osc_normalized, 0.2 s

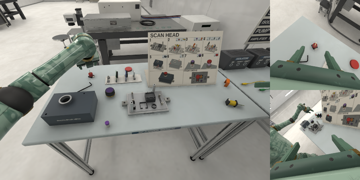R 491 -445 185, 22 93 -30, 87 -32 -36, 110. L 713 311 118, 53 37 -77, 57 -82 0, 69. Base. Camera 172 5 459, 72 5 -69, 7 -100 0

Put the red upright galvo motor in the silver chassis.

[0.001, 0.000, -0.006, 0.000, 0.000, 0.000, -1.00, 0.114, 0.050, -0.186, -0.002, 0.004, 0.135, -0.25, 0.000, 0.000, 0.000]
